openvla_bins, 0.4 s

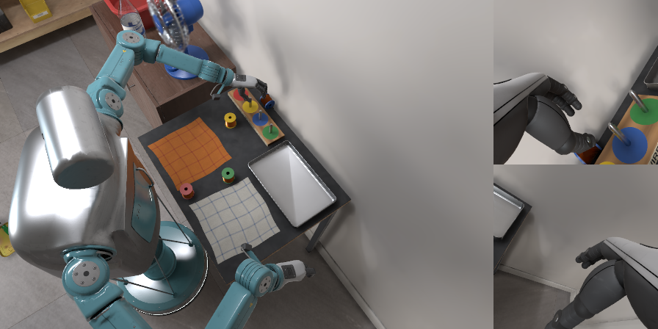R 119 318 1003, 2 46 89, 98 -20 9, 96, tips 15 -12 123, 21 106 124, 4 106 125. L 37 -267 1392, 39 44 81, -92 25 31, 44, tips 15 -18 125, 21 -76 125, 4 -77 126. Base. Camera 1250, -2 -46 -89

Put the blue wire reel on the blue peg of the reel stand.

128 128 128 128 128 128 255 128 128 128 128 128 128 128 128 128 134 121 133 157 142 163 198 128 136 128 128 121 128 128 121 128 128 128 128
